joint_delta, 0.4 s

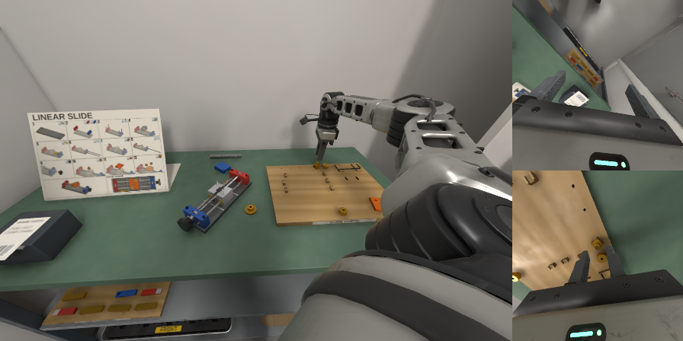R joints 104 79 -113 52 -82 84 -67, 371 -662 85, 0 0 -100, 63 -78 0, 31. L joints -35 134 53 96 125 -94 38, 420 262 301, 0 0 -100, 0 100 0, 110. Torso joints 435. Base. Head -43 36. Camera 104 -60 444, 59 -55 -59, -68 -73 0

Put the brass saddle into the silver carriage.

R451495494495528453476500 L500499500501500500500500 B500500500
